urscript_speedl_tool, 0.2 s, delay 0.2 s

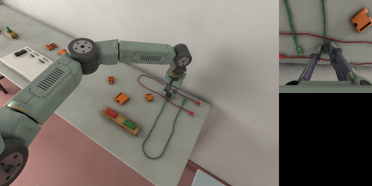R 199 607 537, 4 100 7, -87 0 50, 22. Base. Camera 627, 5 75 66, 100 -7 0

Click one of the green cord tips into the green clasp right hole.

speedl(in_tool([0.022, 0.002, 0.000, 0.00, 0.00, 0.00]), a=5)
rq_move(207)
set_base([0.000, 0.000, 0.00])
